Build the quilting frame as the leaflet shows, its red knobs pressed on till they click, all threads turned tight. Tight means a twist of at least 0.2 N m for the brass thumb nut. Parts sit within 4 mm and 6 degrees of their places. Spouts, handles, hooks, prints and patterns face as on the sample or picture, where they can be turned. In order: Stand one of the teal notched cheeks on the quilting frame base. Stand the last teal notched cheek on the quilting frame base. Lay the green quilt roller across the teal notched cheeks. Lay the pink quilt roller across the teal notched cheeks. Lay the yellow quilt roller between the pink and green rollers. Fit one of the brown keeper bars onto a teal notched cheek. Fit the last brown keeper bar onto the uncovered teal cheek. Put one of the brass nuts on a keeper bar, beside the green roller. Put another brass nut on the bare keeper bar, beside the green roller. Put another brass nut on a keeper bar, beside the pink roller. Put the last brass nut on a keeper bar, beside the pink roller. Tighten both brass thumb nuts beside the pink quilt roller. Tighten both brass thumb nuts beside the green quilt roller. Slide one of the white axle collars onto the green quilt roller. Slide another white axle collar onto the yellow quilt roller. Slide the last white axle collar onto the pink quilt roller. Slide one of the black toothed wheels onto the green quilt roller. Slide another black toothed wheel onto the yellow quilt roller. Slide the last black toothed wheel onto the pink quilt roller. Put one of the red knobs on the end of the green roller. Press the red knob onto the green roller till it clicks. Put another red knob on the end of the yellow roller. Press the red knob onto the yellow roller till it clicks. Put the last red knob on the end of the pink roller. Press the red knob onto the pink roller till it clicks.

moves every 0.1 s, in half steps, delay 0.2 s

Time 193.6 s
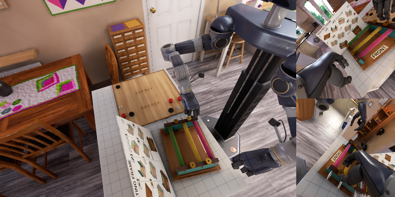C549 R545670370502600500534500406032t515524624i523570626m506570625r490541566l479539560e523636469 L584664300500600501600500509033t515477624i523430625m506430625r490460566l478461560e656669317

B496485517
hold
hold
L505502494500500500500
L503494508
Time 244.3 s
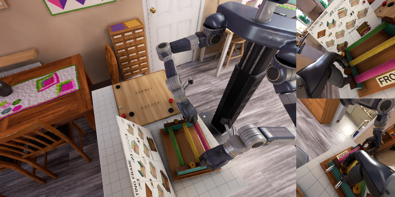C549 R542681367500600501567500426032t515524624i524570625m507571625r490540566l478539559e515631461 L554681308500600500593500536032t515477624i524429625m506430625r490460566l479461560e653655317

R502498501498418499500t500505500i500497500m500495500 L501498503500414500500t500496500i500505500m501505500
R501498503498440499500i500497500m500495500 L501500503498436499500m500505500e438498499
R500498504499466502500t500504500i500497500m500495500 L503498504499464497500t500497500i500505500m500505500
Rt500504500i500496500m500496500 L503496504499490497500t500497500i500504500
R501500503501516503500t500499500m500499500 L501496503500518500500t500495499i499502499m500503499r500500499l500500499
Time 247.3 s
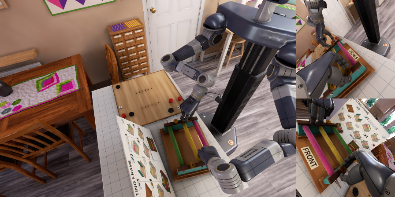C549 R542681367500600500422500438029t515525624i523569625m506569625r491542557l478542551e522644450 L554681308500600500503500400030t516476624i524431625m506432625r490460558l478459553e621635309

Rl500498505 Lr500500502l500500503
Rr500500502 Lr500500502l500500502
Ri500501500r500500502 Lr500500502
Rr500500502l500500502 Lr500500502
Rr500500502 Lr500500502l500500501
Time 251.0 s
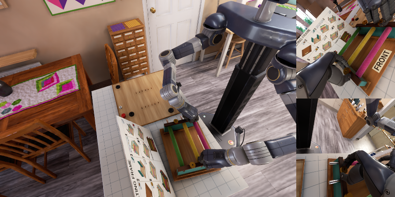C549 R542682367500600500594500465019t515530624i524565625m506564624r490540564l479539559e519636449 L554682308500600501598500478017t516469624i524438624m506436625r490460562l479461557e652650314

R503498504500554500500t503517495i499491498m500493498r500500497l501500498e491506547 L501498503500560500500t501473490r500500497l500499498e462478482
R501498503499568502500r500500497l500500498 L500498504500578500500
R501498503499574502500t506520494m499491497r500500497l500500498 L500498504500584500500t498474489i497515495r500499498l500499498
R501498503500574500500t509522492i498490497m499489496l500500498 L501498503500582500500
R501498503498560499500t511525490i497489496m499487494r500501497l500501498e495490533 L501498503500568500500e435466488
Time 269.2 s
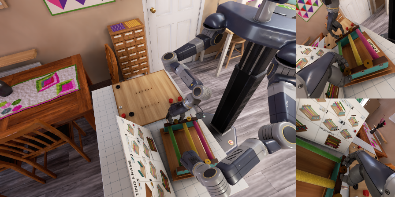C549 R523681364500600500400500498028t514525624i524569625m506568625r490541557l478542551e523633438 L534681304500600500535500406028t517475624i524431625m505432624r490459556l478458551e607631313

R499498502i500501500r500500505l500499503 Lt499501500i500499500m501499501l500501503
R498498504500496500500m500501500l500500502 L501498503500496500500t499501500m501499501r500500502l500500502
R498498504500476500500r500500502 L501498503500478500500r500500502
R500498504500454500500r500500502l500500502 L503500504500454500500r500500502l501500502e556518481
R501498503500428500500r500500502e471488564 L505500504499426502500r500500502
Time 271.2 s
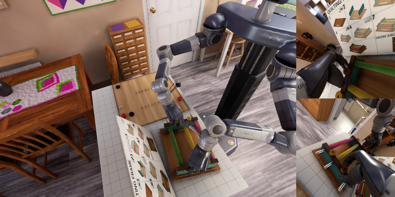C549 R523681364500600501565501424032t515524624i524570625m506571625r490540566l479539560e516633457 L534681304499600501549500587031t515476624i524430625m506430625r490460566l478460559e624644311

R501498503499460502500i500496500m500496500 L504498502501460498500t500496500i500504500m500505500
Rt500503500i500496500m500496500 Lt500496500i500504500m500501499
R502500505500512500500t500503500i500496500m500496500 L503498504498512499500i500504500
R500500504500538500500m500500501 L503498504498536499500t500496499i499501500m500504499
R500500504501566503500t501504499m500498499e482514569 L501500503500566500500t500488496i499505498m500508497r500500498l501500498e557500479
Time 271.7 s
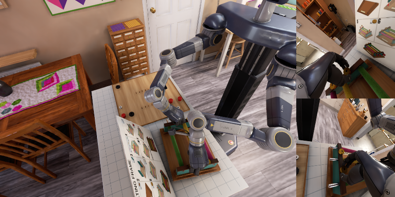C549 R523681363500600500594500465022t515528624i524565625m506565625r490540566l479539560e519630443 L534681304500600500501500600022t516472624i524436625m506435625r490460566l478460559e612644315

R500500504501590503500t502512497i499495498m500493497r500500497l500500498 L501500503503590499500t501480493i498509496m499511496r500500497
R500500504500596500500t503518494i498491497m499489495l501500497e485506586 L501498503500596500500i499509497l501500497
R499498502498590499500t502518494i498490497m499489495r500500497 L501498503499590502500t500481494m499511497r500500497
R499498502498586499500t502518494i498490497m499488496r500500497l501501497e490476548 L501498503500584500500m500511496r500500497l500500498e556494490
R499498502497580501500m500489496r500500497e493476532 L501498503502580501500r500500497l500500498e544480488
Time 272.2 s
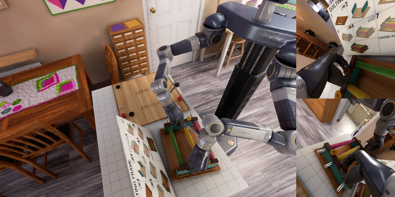C549 R523681364500600501549501413018t515531623i524564625m506565625r490540564l479539557e515632463 L534681304500600500566500575018t517470624i523437625m506436625r490460563l479460556e630644310

R499498502499576502500i498489497r500500497l500500498 L502498501502578501500
R499498502500576500500r500500497l500500498 L500498500502576501500r500499497l500499498e514486494
R499500502500578500500 L499498502502576501500
R498498504500580500500i498490497r500501497l500501498 L499498502500578500500
R498498504500584500500 L499498502500584500500t499481494r500499498l500499498
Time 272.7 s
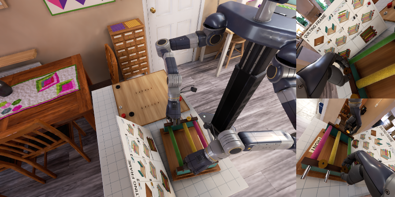C549 R523681364500600500477500403018t515531624i524563625m506564625r490540559l479540554e514626466 L535681304501600500599499511018t516470624i524437625m506437625r490460559l479460553e637640308

R497500501500592500500 L501498503500590500500
R497498501500598500500r500501499l500501499e518510418 L501498503500598500500
R499498502500602500500 L499498502500604500500r499499499
R499498502499594502500e529504412 L498498504499594502500
R498498504499574502500t502518494i498492497m500492496r499501499l500501499 L498498504499572502500
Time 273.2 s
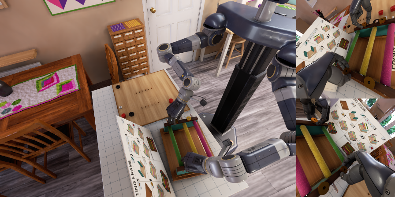C549 R523681364501600500412501453018t515530624i524562625m506563625r490541557l478541552e518629447 L535681304501600500574499433018t516470624i524437625m506437625r490459557l478458551e620636309

R498498504502546501500t501509498i499496499m500496499r500501500 L500498504500546500500t499490497i499504499m500505498
R500498504503520499500t501500500i500501500m500499500r500499500l500499500 L499498506t499500500i500501500m500500501r501500500
R500498504t500499500i500502500m500501500r500499501l500499501 L499498506498506499500t500501500i500499500m500498500
R500498504500500500500t500498500i500503500m500503500 L500498504t500502500i500497500m500497500
Rt500497500i500504500m500504500 Lt500502500i500496500m500496500
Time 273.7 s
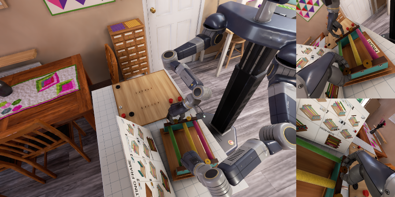C549 R523681364500600500400500499020t514529624i524563625m506564625r490542556l478542551e522630437 L535681304500600501536501407020t516472624i524437625m506437625r490458556l478458551e608632313

R501500503t500496500i500505500m500505500r500500502l501500501 Lt499503500i500496500m500496500
Rt500496500r500500504l501498503 Li500498500
Rt500498500i499503500l501497503
Rm500501500r500499506l500499505 Li500499500m500498500r500502502l500501501
Li500498500r499502506l500502505
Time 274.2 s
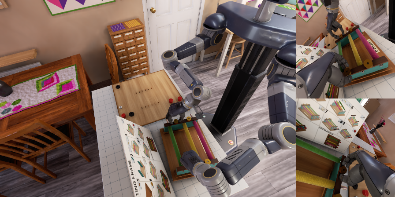C549 R523681364500600500400500499031t514523624i524569625m506569625r490541560l479540554e522629437 L534681304500600500535500406029t516476624i524432625m506431625r491458556l478458551e607632313

Rr500500504 Lt499500500l500501504
Rl501500502 Ll500501503
Lr500500502l500500502
Lr500500502
Lr500500502l501500502
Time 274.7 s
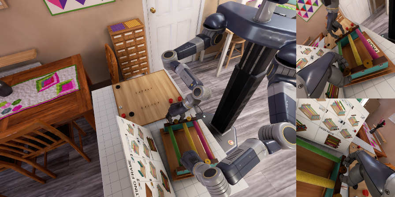C549 R523681364500600500400500499032t514523624i523570625m506570625r490540566l479539559e522629437 L534681304500600500535500406031t515476624i524430625m506430625r490460562l478460556e607632313

R501498503498488499500 L501498503500488500500r500500502
R501498503498468499500 L501498503500466500500r500500502l501500502e538510485
R500498504500442500500e476492555 L503498504500440500500
R501498503500414500500 L505498504500414500500
R501498503500402500500e471490591 L503498504499402502500l500501501
R502500505498402499500 L502498505499402502500i500499501
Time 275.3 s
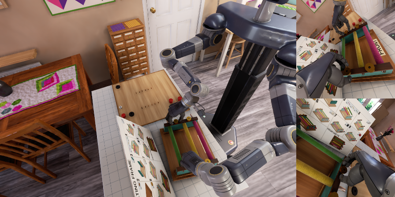C549 R523681364500600500406501466032t514523624i523570625m506570625r490540566l479539559e517628448 L534681303501600500564500423032t515476624i524430625m506430625r490460565l479460559e622636309

R500498504498406499500e486488575 L499496506500406500500
R499500502498414499500e489474555 L499498506502414501500e535524506
R499498502498420499500 L499498502501420503500e516534512
R500498500498424499500 L500498500499422502500
R500496500498426499500 L501498503500426500500
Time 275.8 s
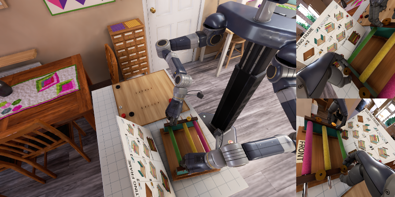C549 R523681364500600501466501406032t514523624i523570625m506570625r490540566l479539559e513624466 L534681304500600500600500500032t515476624i524429626m506430625r490460566l479461560e637644309

R501498503498426499500 L501498503500426500500
R501500503500424500500 L501498503500424500500
R502500501500418500500 L501498503500420500500
R502498501500412500500e511516441 L500498500500412500500e433498510
R501500503499404502500 L500498500500404500500
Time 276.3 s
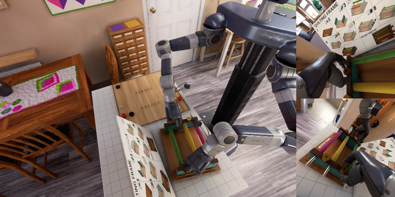C549 R523681364500600501528501404032t514523624i523570625m506570625r490540566l479539559e514629465 L534681304500600500580500559032t515476624i524429626m506430625r490460566l479461560e633646310

R501498503497404501500t501505500i500496500m500495500 L502498501498404499500t500495500i500507500m500505500
R504498502498420499500e522484413 L501498503499422497500e422492524
R504498502500446500500i500496500m500495500 L501498503501446498500t500495500i500507499m500505500
R501498503500474500500t500504500i500496500m500496500 L504498502500472500500t500496500m500505500
R501498503500498500500i500496500 L505498504500498500500t500496499i500503499m500502499
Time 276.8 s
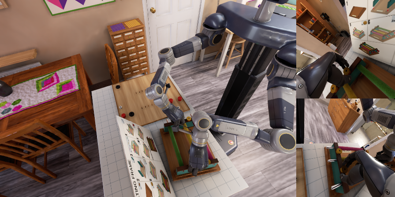C549 R523681364501600500592499460024t515527624i523567625m506566625r490540566l479539559e519629443 L534681304500600500507500600023t515472624i524435626m506433625r490460566l479461560e611645316

R501498503501526503500t500504499i500499500m500498499 L503498504499526497500t501489496i499506498m500505497r500499498l501499498
R500500504501552503500t501512496i499496498m500494497r500500498l500500498 L501500503499552497500t502481494i498510497m500509496r500500497e543498481
R500500504500578500500t502519493i499492497m500490495r500500497e479512581 L501498503500578500500t501481494i498510497r500500497l501500497
R500500504500594500500t502518494i499491497m500489495l501500497 L501498503502594501500i498511497m499510496r500500497l500500497
R501498503500594500500t502518494i499491497m499488495r500500497e485494577 L503498504502594501500r500500497e577502484
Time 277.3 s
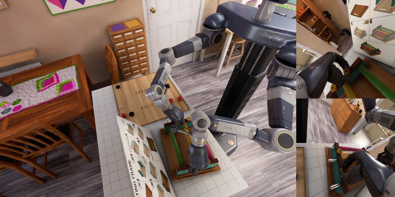C549 R523681364500600500586500449020t515530624i524565625m506565625r490540566l479539559e518630448 L534681304500600500519500598018t516469624i524438625m506435625r490460564l479460558e615645314

R499498502497588501500r500500497l501501498 L502498501500588500500r500500497l500500498
R499498502497582501500t502517495i498492498m499489496l500500498 L502498501499582502500t500482494r500499497l501499498e549492491
R499498502500578500500r500500497l500500498 L502498501501576503500e537480489
R499498502500574500500t501516495l500500498e496472505 L500498500502572501500m500509497r500499497l500499498
R499498502500574500500t500514496i499493498m500491497r500501497l500501498 L500498500500572500500
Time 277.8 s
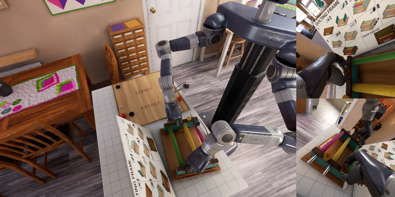C549 R523681364500600500520500402018t516531624i524564625m506564625r490540561l479540555e514627466 L535681304501600500586500551017t516469624i523438625m505436625r490460560l479460554e634645310

R499498502500576500500t500512496i499494498m500493497l500501498 L499498502500574500500
R499498502500578500500 L499498502502578501500t499481494r500499499l500499498
R497498501500584500500r499501498l500501499e507502445 L499498502502584501500
R497498501500592500500 L499498502500592500500t498482494i499509497m501507497r499499499
R497498501499600502500t501516496m500492498r499501499l500501499e520508414 L499498502500600500500
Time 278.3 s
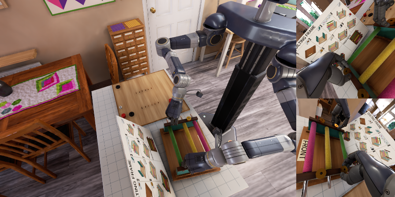C549 R523681364500600500444501417019t516530624i523563625m506564625r491541557l479540552e514623459 L535681304500600500597500476017t516470624i523438625m505436625r490459557l478459551e633642309

R499498502499602502500t501518495i499494499m500492497r500502499 L498498504500602500500t498484494i499508497r500498499
R498498504500588500500t501520493i499493498m500491496e530510419 L498498504500588500500t498484495
R498498504500566500500t501517495i499494499m500492497 L497498505503566499500t499486496i499506498m499506498r500499500e412454522
R498498504502538501500t501507498i500498499m500497499r500499500 L499496506501538498500t499494498i499503499m500502499r500501500
Rt501499500i500501500m499500500 L499496506500514500500t500501500i500499500m500499500
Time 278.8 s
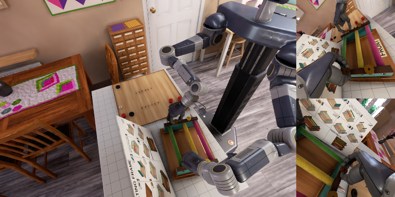C549 R523681363500600499401500487018t515530624i523562625m506563625r490543556l478542551e520626439 L535681303500600500546500411018t516470624i524439625m507436625r490457556l478458551e610632312

R498498504500504500500t501498500i500502500m500502500 Lt500502500i500498500m500498500
Rt501497500i500504500m500503500 Lt499502500i500497500m500497500
R501500503t500497500i500505500m500504500 L500498504t499503500i500496500m500496500
Ri500503500 Lt499504500i500494500m500496500r500501502l501502502
Ri500501500m500502500 Lt499504500r500502506l501502505
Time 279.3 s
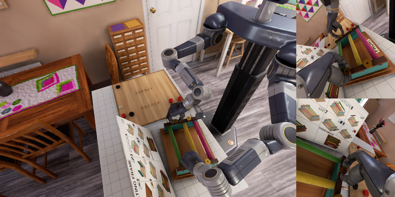C549 R523681364499600500400499499024t515526624i523565625m506565625r490542556l478542551e521626437 L534681304499600501535501406023t516473624i524436625m506434625r490458556l478458551e608631312

Rt500499500i500501500m500503500r500499503l500500502 Lt499502500r500501505l500501504
Rr500499504l500500503 Ll500501503
Ri500502500r500499503l500499503 Lr500499504
Rr500499506l501498505 Ll500500502
Rl500499503 Ll500500502
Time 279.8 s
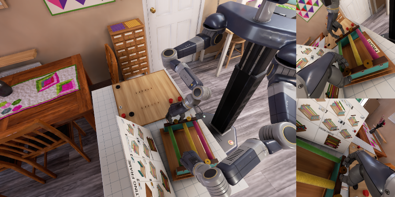C549 R523681364500600500400500499031t515523624i523568625m506570625r490541559l478542553e521626437 L534681304500600501535501406032t515477624i524430625m506430625r490459561l478461555e608631312

R501498503500498500500 Lr500500502
R501498503500482500500i500501501r500500502l500500502 L503498504498482499500l500500502
R501498503500460500500r500500502e482492538 L503498504498460499500r500501501
R501498503500432500500e472486562 L503498504500432500500l501500502e577528479
R503498504500410500500l500500501 L503498504499408502500
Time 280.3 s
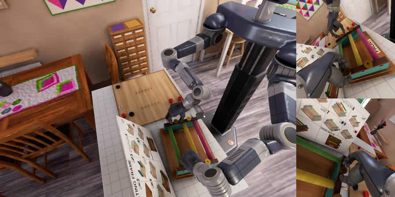C549 R523681363500600500401500489032t515523624i523570625m506571625r490540565l478540557e520625440 L534681304500600500544500410032t515477624i524430625m506430625r490459565l478461558e613633311

R502498505498402499500e473490592 L503498504499402502500
R500498504499404497500 L500496504501406503500
R498498504498412499500l501499501e487486567 L499498506502412501500e554500495
R499500502498420499500e492478547 L500500504500418500500e533506501
R499500502500424500500 L501498503500424500500e513528511
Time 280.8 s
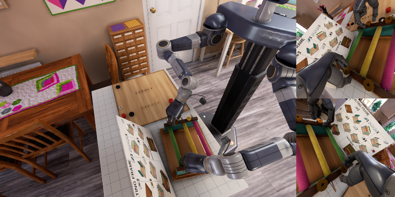C549 R523681364500600501435501424032t515523624i523571626m506571625r490540566l478540559e514623458 L535681304500600500593500464032t515477624i524430625m506430625r490460566l479461560e633639308

R499498502498426499500 L499498502502426501500
R499496502498428499500 L500498500500426500500
R501498503498430499500 L501498503498428499500
R502500501500424500500 L501498503500426500500
R502500501500418500500 L501498503500420500500
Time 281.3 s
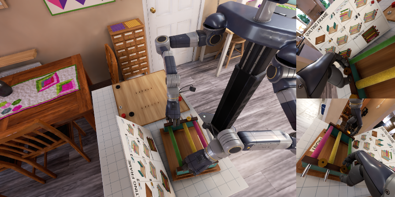C549 R523681364500600500508500400032t515523624i523571626m506571625r490540566l479539560e513624467 L534681304500600500591500542032t515477624i524430625m506430625r490460566l479461560e635643309

R504500502500414500500 L500498500500414500500e433500510
R503500504499404502500 L500498500498404499500
R501498503497404501500t500504500i500494500m501495500 L502498501498404499500t500496500i499504500m500504500
R502498501498420499500 L501498503498422499500e424494523
R503498504500444500500t500504501i500493500m500495500 L503498504500446500500t500496500i500504500m500504500
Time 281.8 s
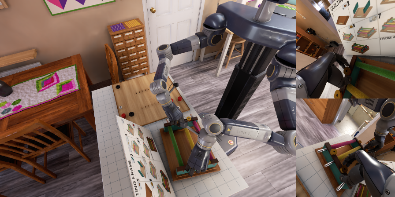C549 R523681364500600501572500430032t515523624i523571626m506571625r490540566l479539560e516631455 L534681304500600501541500591032t515477624i524430625m506430625r490460566l479461560e622644312

R503496504499474502500t500504500m500495499 L504496502500472500500t500496500i500504500m500504500
R501498503501500503500t500504500i500499499m500497500 L503498504500498500500i500504500m500504500
R500500504502526501500t501506498i500495498m500497499 L501498503500526500500t500499500i500499500
R500500504500552500500t501513496i499491497m499495498r500500497l500500498e483508554 L501500503501552498500t500495499i500502499m500502499l500500499e542498483
R500500504500578500500t503520493i498487496m499491495 L501500503500578500500t501487496i499505498m500504498r500500497l500500497
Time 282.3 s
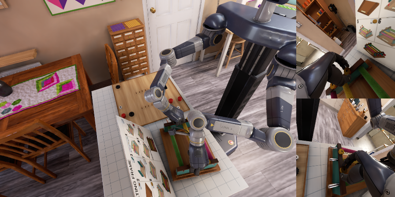C549 R523681363500600500594500465022t515528625i524565626m506564625r490540566l479539560e520629442 L534681304499600500500500600022t515472624i524435625m506435625r490460566l479461560e611644315

R500498504500594500500r500500497l501500497e481504589 L501498503500594500500t501489497m500503499e582500478
R501498503499594502500t504519494i498487496m500491496r500500497l501501497 L501498503500594500500t501487496i499506498m500504498r500500497l501500497
R501498503499588502500r500500497 L501498503499588502500i499507498r500500497l501499498e563496489
R501496503498582499500r500500497l500500498 L501498503499582502500t500485496i499508498m500506498l501499498
R501498503498578499500m500492497r500500497l500500498 L499498502500576500500t500488497i499507499m500504499r500500497l500500498e535480488
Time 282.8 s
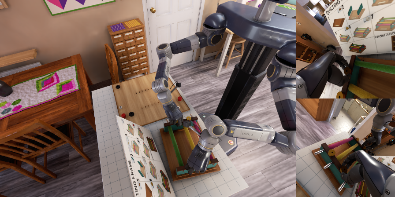C549 R523681364500600501541501409018t514530624i524563625m506562624r490540562l479540556e514629464 L535681304501600500572499570019t516470624i524435625m506437624r491460562l479461556e632644310

R501498503498574499500 L499498502500572500500l500500498
R501498503500574500500r500501498l500501498e498482490 L501498503500574500500r499500497l500500498
R501498503500576500500 L501498503502576501500t500487496i499507498l500499498
R502498501500578500500 L501498503502576501500t501486496m500505498r500499498
R502498501500584500500t504519494r499501498l500501499e506496441 L501500503500584500500t501484495i499509497m500506498l500499499
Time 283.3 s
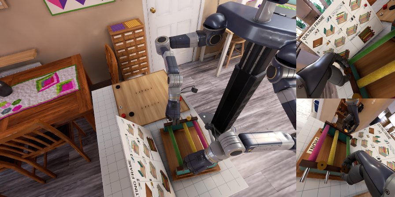C549 R523681364500600500471500404018t514530624i524563625m506562624r491540558l479540553e513622465 L534681304501600500600499505019t515470624i524436625m506437625r490460558l479460553e637641308

R499498502500592500500 L501498503500592500500t501482494i498510497m499507497r500499499l500499499
R499498502500600500500 L503498504500600500500r499499499
R499498502500602500500i498489497r500502499l500501499e529510403 L502498505499604502500e396460512
R499496502499588502500 L500498504499588502500r500499499
R500496504501566503500t504516495i498491497m499494498 L501498503500564500500t501485495i499509497m501505498
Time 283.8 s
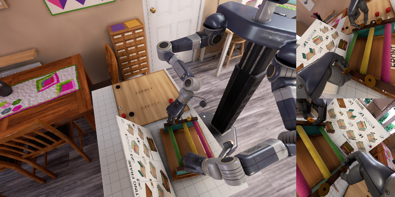C549 R523681364501600500414501450018t514530624i524563625m506562624r490541556l478541552e516624450 L534681303501600500577500436018t515470624i523436625m505437624r490459557l478458551e624638309

R500498504502538501500t502507498i499496499m500498499r500499500 L500496504500538500500t500494498i500504499m500502499e447468517
R498498504501516498500t500499500i500500499m500501500l500499501 Lt500501500i500499500m500499500r500501500
Rt500499500i500502500m500502500 Lt500502500i500498500m499498500
R501498503500500500500t500498500i500503500m500503500 L503498504t500503500i499497500m500497500
Rt500497500i500504500m500504500 Lt500503500i500496500m500496500
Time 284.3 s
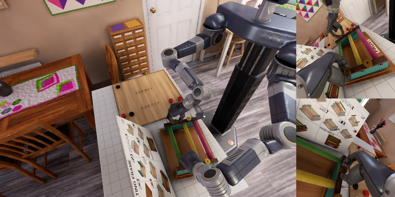C549 R523681364500600500400500499020t514528624i524563625m506562625r490542556l478542551e521626437 L534681304500600501535501406020t516471624i524435625m506437625r490458556l478458551e607630312

Rt501496500i500505500m500505500r500499502l501500501 Li500497500
Rt501497500i500504500m500505500r500499506l500500503 Lt500502500i500498500m500497500r500501502l500501503
Rt501499500i500503500m500503501l501498505 Lt500502500i500499500m501498500r500501506
Rl500499503 Lm501498501r500501505l501503504
Rr500500502 Ll501501504
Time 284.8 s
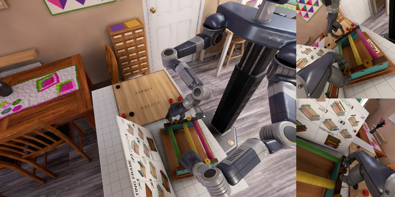C549 R523681364500600500400500499031t515523624i524569625m506568625r490541558l478541553e521626437 L534681304500600501535501406028t516475624i523430625m505432625r490459557l478459552e607630312

Rr500500502l500500502 Lr500500502l500500503
Rm500501500r500500502 Lr500500502l500500503
Rr500500502 Lr500500502
Rr500500502l501500501 Lr500500502
R501498503500498500500r500500502l501500501 Lr500500502l500500501
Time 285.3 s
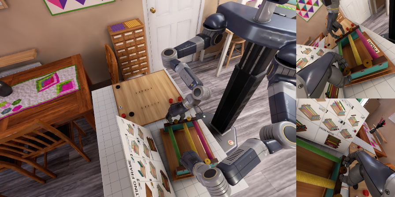C549 R523681364500600500400500499032t515523624i524570625m506570626r490540564l478540558e521626437 L534681304500600501535501406031t515476624i523430625m506430626r490460564l479461558e607630312

R501498503500482500500e492492516 L503498504498482499500
R500498504500460500500l500499501 L503498504498460499500
R500498504500432500500e474486558 L504498502499432502500
R501500503500410500500 L503498504499408502500r500500501
R501498503498402499500e474492590 L503496504500402500500
